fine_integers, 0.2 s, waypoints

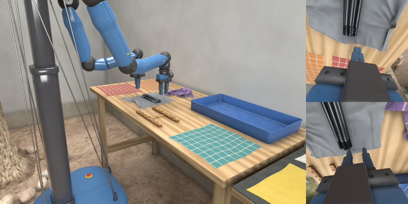R 556 -65 66, -1 0 -100, 100 8 -1, 32. L 468 122 71, 0 1 -100, -100 -7 0, 0. Base. Camera -263 -1201 478, 52 79 -32, 84 -54 1
55622,-6490,6552,-21334,-23001,102,3150,46806,12237,7129,-22913,21424,85,0,0,0,0

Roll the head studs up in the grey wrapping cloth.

56935,-6888,6709,-21340,-23016,93,3200,46799,12237,7129,-22914,21425,87,8,0,5,-2
